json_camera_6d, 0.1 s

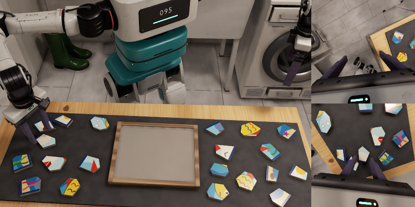R -384 100 1047, 0 64 77, -57 63 -53, 52. L 481 -123 1135, 0 64 76, -33 72 -61, 128. Base. Camera 916, 0 -65 -76
{"right": {"position": [-0.384, 0.100, 1.047], "rotation": [0.821, 0.437, -0.366, -0.570, 0.631, -0.526], "gripper": 0.052}, "left": {"position": [0.481, -0.123, 1.135], "rotation": [0.944, 0.250, -0.214, -0.329, 0.723, -0.608], "gripper": 0.128}, "base": [0.000, 0.000, 0.000]}

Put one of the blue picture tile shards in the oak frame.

{"right": {"position": [-0.384, 0.103, 1.051], "rotation": [0.823, 0.435, -0.366, -0.569, 0.631, -0.528], "gripper": 0.052}, "left": {"position": [0.481, -0.122, 1.135], "rotation": [0.944, 0.250, -0.214, -0.329, 0.722, -0.608], "gripper": 0.128}, "base": [0.000, 0.000, 0.000]}
